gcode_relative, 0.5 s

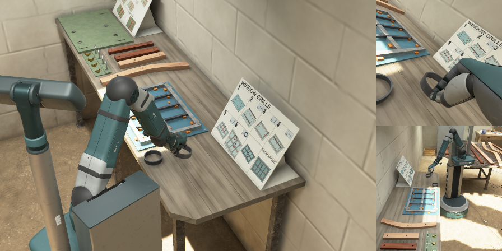R 241 -504 104, 21 -10 -97, 7 -99 11, 0, tips 15 39 124, 16 53 126, 6 44 70. Base. Camera -977 522 1431, 60 -53 -60, -67 -75 0

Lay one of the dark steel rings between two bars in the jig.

G91 G1 X0.0 Y0.0 Z0.0 A0.0 B0.0 C0.0 S0.2
M100 (base) 50.9 -0.7 -1.5
